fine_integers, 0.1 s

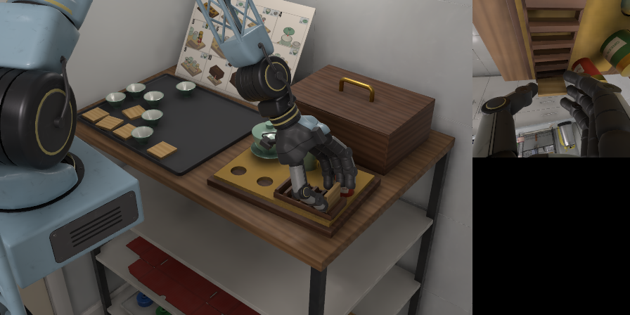R 608 -135 83, 25 -44 -86, 97 16 20, 53, tips 0 -37 176, 30 30 178, 0 39 179, -30 31 178. Base. Camera -198 -745 838, 56 62 -56, 73 -68 -3
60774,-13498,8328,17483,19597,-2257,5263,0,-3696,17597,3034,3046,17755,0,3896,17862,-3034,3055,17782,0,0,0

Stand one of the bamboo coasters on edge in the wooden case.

60644,-13507,8316,17487,19596,-2251,5398,0,-3775,17595,3034,3146,17755,0,3965,17854,-3034,3123,17809,-5,0,0
